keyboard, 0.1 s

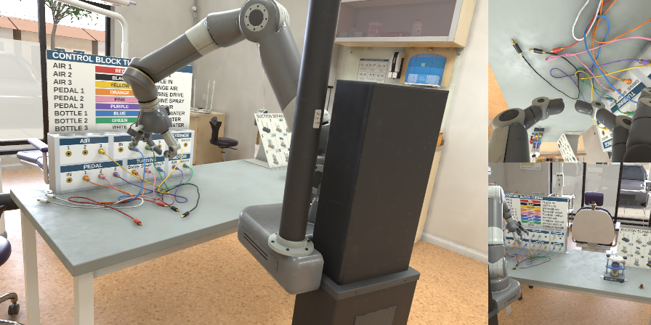R -245 274 1136, 18 91 38, -83 -7 56, 16, tips 0 -21 158, 30 124 158, 0 19 160, -30 122 159. Base. Camera 1283, 2 24 97, 100 -10 0

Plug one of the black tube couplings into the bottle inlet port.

> d7 f8 s8 e10
